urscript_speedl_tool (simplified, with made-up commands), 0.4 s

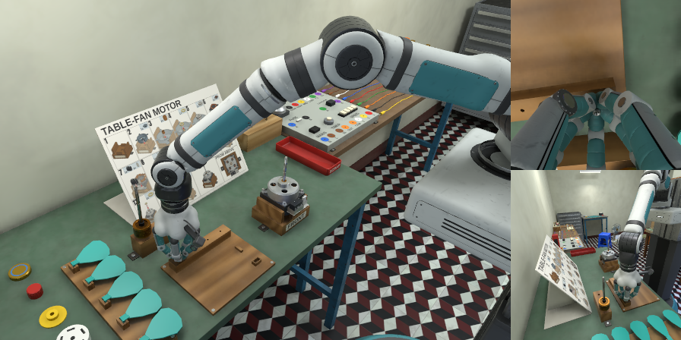R -150 714 672, 0 100 0, -96 0 28, 0, tips 0 -7 146, 7 -2 146, 4 7 146, -5 8 145, -7 -2 146. Base. Camera 761, 2 57 82, 100 -4 0

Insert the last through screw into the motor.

speedl(in_tool([0.001, 0.000, -0.053, 0.00, 0.00, 0.00]), a=5)
rq_move(255)
set_thumb([0.000, 0.000, 0.000])
set_index([0.000, 0.000, 0.000])
set_middle([0.000, 0.000, 0.000])
set_ring([0.000, 0.000, 0.000])
set_little([0.000, 0.000, 0.000])
set_base([0.000, 0.000, 0.000])
